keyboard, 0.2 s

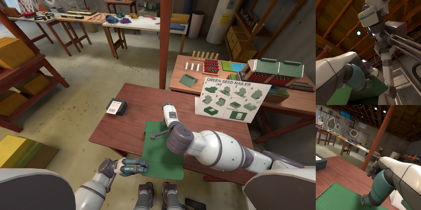R 40 553 320, -13 92 38, 8 -37 93, 69, tips 22 13 153, 30 103 154, 5 103 155. L -65 593 48, 100 0 -7, -1 98 -19, 0, tips 21 -48 153, 28 -65 154, 5 -63 154. Base. Head 0 54. Camera 745, 0 81 59, 100 0 0

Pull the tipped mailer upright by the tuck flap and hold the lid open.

R> d14 r10 w22 k1 q2 z16 thumb 0 -3 0 index 0 3 0 middle 0 3 0
